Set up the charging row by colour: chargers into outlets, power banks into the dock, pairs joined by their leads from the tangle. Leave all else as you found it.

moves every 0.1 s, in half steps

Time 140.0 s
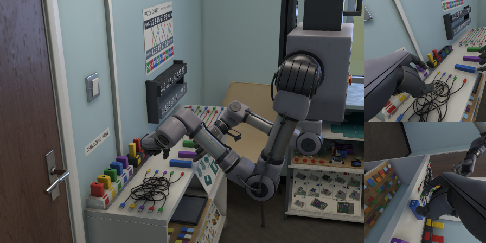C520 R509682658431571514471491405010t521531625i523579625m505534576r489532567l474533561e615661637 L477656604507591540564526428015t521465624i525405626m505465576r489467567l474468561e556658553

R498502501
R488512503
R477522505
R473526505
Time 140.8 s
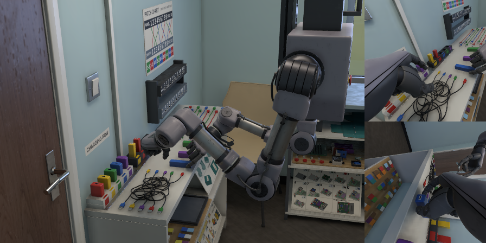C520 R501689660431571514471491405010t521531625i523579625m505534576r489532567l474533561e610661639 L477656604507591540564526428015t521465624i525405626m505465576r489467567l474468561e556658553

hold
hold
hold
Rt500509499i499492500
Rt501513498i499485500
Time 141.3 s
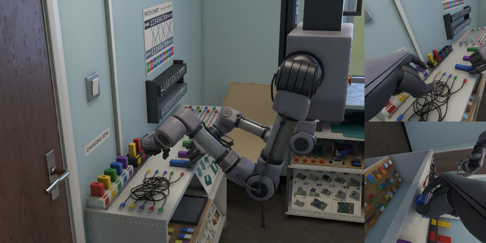C520 R501689660431571514471491405003t521536625i523574625m505534576r489532567l474533561e610661639 L477656604507591540564526428015t521465624i525405626m505465576r489467567l474468561e556658553

hold
Rt501511497i499485499
Rt502517494i498483498
Rt503523491i498483497
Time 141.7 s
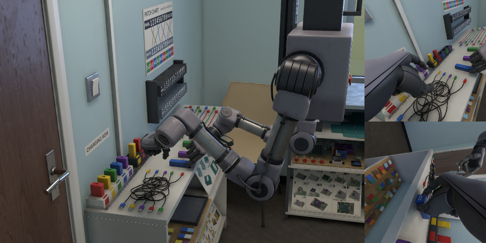C520 R501689660431571514471491405000t520537625i523571627m505534576r489532567l474533561e610661639 L477656604507591540564526428015t521465624i525405626m505465576r489467567l474468561e556658553

Rt504529487
Rt505531484
Rt505532483
R500502500
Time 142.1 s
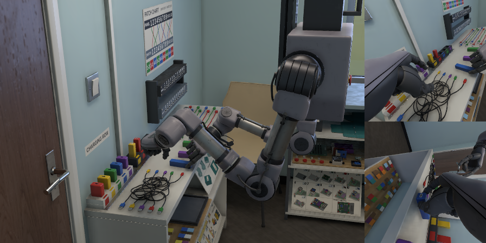C520 R501689660431571514471491405000t522544623i523576628m505534576r489532567l474533561e610661639 L477656604507591540564526428015t521465624i525405626m505465576r489467567l474468561e556658553

hold
hold
R498480501499502498500
R495460503496506498500
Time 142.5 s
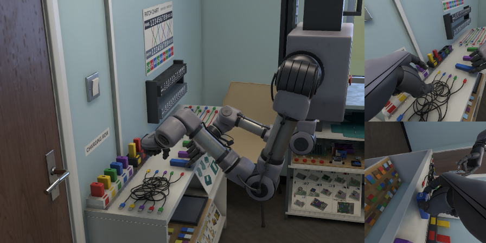C520 R501687660431571515470490405000t522545623i523577628m505534576r489532567l474533561e609661639 L477656604508591540564526428015t521465624i525405626m505465576r489467567l474468561e556658553

R483456511487512494500
R476466518479516489500
R473474521473520487500
R472478520473522487500
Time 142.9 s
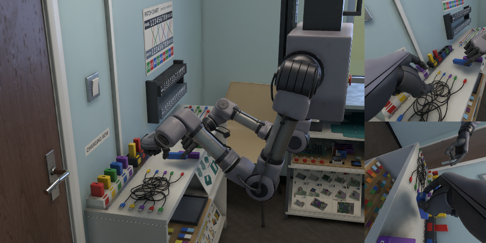C520 R497681663438577512459480411000t522545623i523577628m505534576r489532567l474533561e604661643 L476656604507591540564526428015t521465624i525405626m505465576r489467567l474468561e556658553

R471482521471522488500
R470484524471522488500
R471484525471522488500
R473484524470522486500
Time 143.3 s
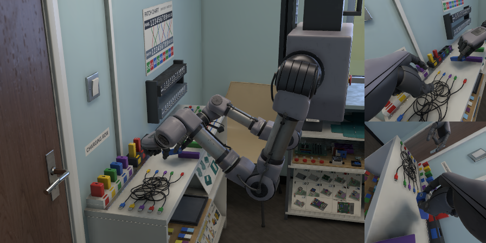C520 R491677668448586502441466427000t522545623i523577628m505534576r489532567l474533561e598659649 L477656604507591540564526428015t521465624i525405626m505465576r489467567l474468561e556658553

R473484524470524486500
R471482525471524488500
R471482525471522488500
R473482524471522488500
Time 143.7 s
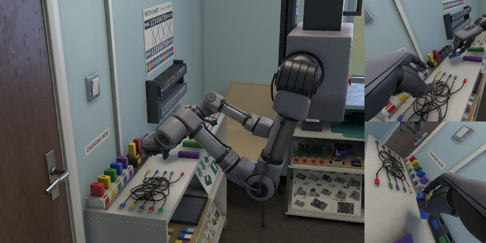C520 R485674672457590490427459446000t522545623i523577628m505534576r489532567l474533561e593657656 L477656604507591540564526428015t521465624i525405626m505465576r489467567l474468561e556658553

R471482525470522486500
R473482524471522488500
R473482524471522488500
R473484524471524488500
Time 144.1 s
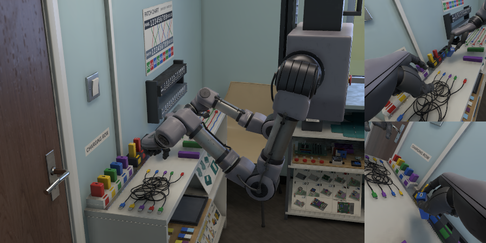C520 R480670677463590477415457468000t522545623i523577628m505534576r489532567l474533561e587655661 L477656604507591540564526428015t521465624i525405626m505465576r489467567l474468561e556658553

R471484525471524488500
R471484525471522488500
R473484524471522488500
R473484524470522486500
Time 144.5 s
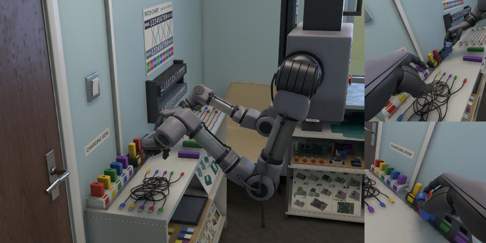C520 R474667681467588465409461489000t522545623i523577628m505534576r489532567l474533561e582652665 L477656604507591540564526428015t521465624i525405626m505465576r489467567l474468561e556658553

R471484525470522486500
R472484527471522488500
R472484527471524488500
R472486527471524488500
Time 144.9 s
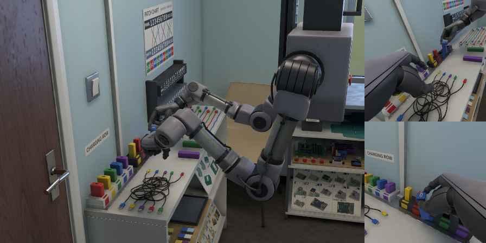C520 R468663687469581450405472515000t522545623i523577628m505534576r489532567l474533561e576648669 L477656604507591540564526428015t521465624i525405626m505465576r489467567l474468561e556658553

R468486527471524488500
R468488527472522489500
R466490528475522490500
R465496527478520491500
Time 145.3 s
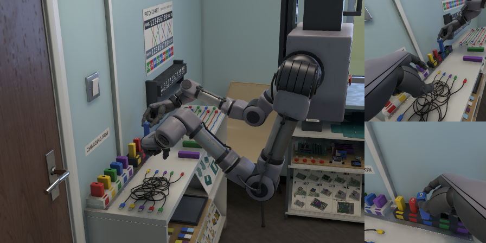C520 R462661691467573441407483532000t522545623i523577628m505534576r489532567l474533561e570643673 L477656604507591540564526428015t521465624i525405626m505465576r489467567l474468561e556658553

R464508522484514493500
R466520514492506498500
R478518507497502499500
hold
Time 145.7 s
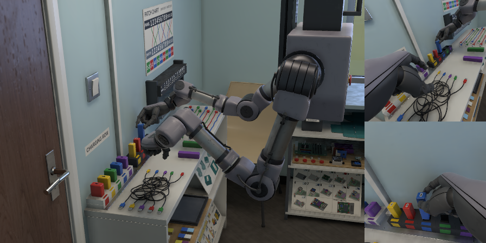C520 R455664695465569437408489539000t522545623i523577628m505534576r489532567l474533561e564638674 L476656604507591540564526428015t521465624i525405626m505465576r489467567l474468561e556658553

hold
hold
R500504500502502503500
R501510502503504505500
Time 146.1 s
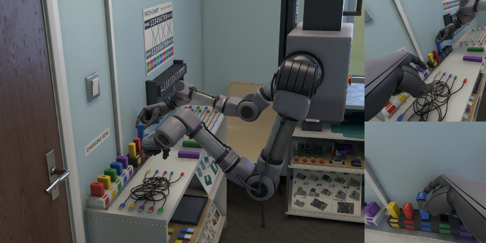C520 R455664695463569438409487540000t522545623i523577628m505534576r489532567l474533561e565638674 L476656604507591540564526428015t521465624i525405626m505465576r489467567l474468561e556658553

R503514501
R500512500
R498514501
R500514500
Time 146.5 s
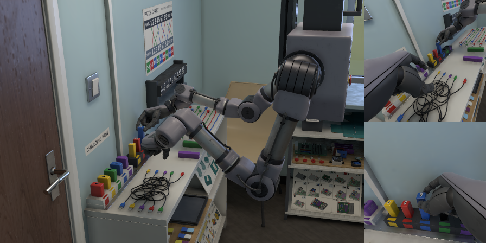C520 R455667695462569439409486540000t522545623i523577628m505534576r489532567l474533561e565639674 L476656604507591540564526428015t521465624i525405626m505465576r489467567l474468561e556658553

R502510499
R500506500
hold
hold
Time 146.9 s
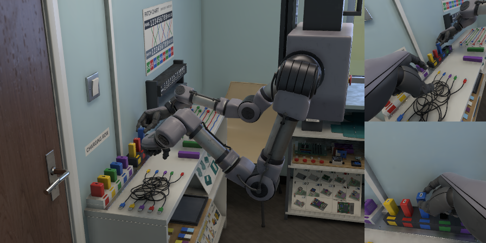C520 R455668695462569438409487540000t522545623i523577628m505534576r489532567l474533561e565639673 L477656604507591540564526428015t521465624i525405626m505465576r489467567l474468561e556658553

R501508502
R501518502
R500524500
R500522500
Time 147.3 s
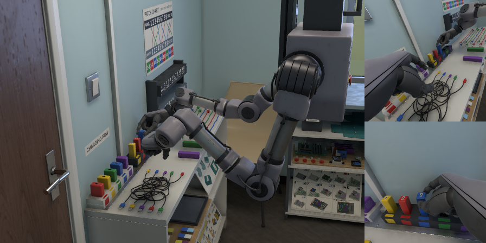C520 R455672695462569439409487540000t522545623i523577628m505534576r489532567l474533561e565639674 L477656604507591540564526428015t521465624i525405626m505465576r489467567l474468561e556658553

R500518500
R500514500
R500510500
R500506500
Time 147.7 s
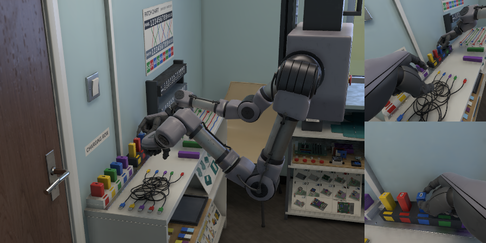C520 R455675695462569439409486540000t522545623i523577628m505534576r489532567l474533561e565639674 L477656604507591540564526428015t521465624i525405626m505465576r489467567l474468561e556658553

hold
hold
R502502499t497480503i501510498
Rt496467502i501511497
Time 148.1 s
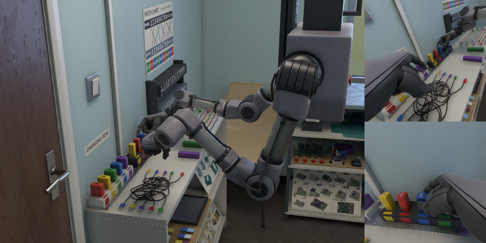C520 R455675695462569439409486540003t521539624i523580627m505534576r489532567l474533561e565639674 L477656604507591540564526428015t521465624i525405626m505465576r489467567l474468561e556658553

Rt495463502i501511497
Rt498486501i500500498
Rt501509500i499493500
Rt502518500
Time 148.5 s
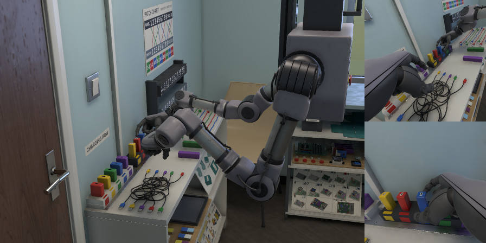C520 R455675695462569439409486540023t519521625i524582625m505534576r489532567l474533561e565639674 L477656604507591540564526428015t521465624i525405626m505465576r489467567l474468561e556658553

Rt502514500i500495501
Rt501508499
hold
hold
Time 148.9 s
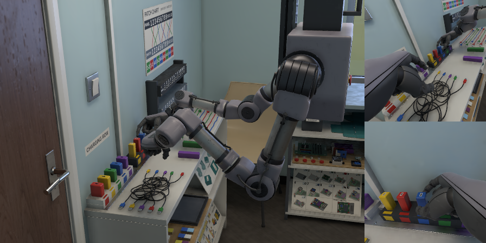C520 R455675695462569439409486540010t521532625i523579626m505534576r489532567l474533561e565639674 L477656604507591540564526428015t521465624i525405626m505465576r489467567l474468561e556658553

R513482518502500499500i500499499
R527464535506498501500i500498499
R542466537515490505500
R554484525524484508500i500497500
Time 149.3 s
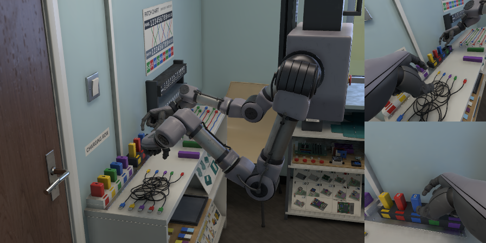C520 R462670701463573442408482535009t521532624i523578625m505534576r489532567l474533561e569640677 L476656604508591540564526428015t521465624i525405626m505465576r489467567l474468561e556658552

R556496510529480512500i500500501
R550502501529478512500
R546504497529478512500i500501500
R545506496529478512500
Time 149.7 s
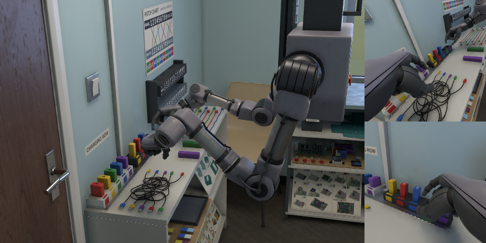C520 R472670702464581454407467515009t521532624i523578625m505534576r489532567l474533561e580645679 L476656604508591540564526428015t521465624i525405626m505465576r489467567l474468561e556658552

R547508492529478512500
R546508490528478511500
R545508493528478511500
R543510494529478512500
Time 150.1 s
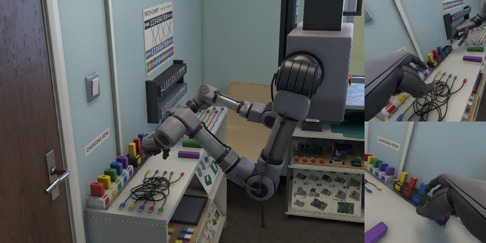C520 R482672701463587467409459492009t521532624i523579625m505534576r489532567l474533561e590649680 L476656604508591540564526428015t521465624i525405626m505465576r489467567l474468561e556658552

R546510497529478512500
R547510499528478511500
R549510502531478511500
R547510503529480512500
